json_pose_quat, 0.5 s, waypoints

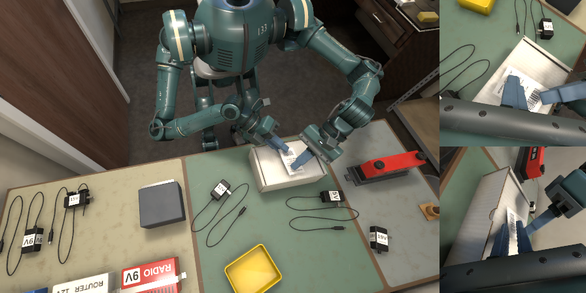R 484 36 98, 60 66 -46, 31 35 89, 14. L 548 54 105, 23 -57 -79, -93 -38 0, 0. Base. Camera 706 -230 679, -43 11 -90, 24 97 1
{"right": {"position": [0.484, 0.036, 0.098], "rotation": [0.188, 0.307, 0.798, 0.483], "gripper": 0.014}, "left": {"position": [0.548, 0.054, 0.105], "rotation": [0.183, 0.785, -0.527, 0.271], "gripper": 0.000}, "base": [0.000, 0.000, 0.000]}

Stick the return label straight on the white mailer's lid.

{"right": {"position": [0.484, 0.038, 0.102], "rotation": [0.185, 0.304, 0.800, 0.483]}, "left": {"position": [0.548, 0.054, 0.093]}}
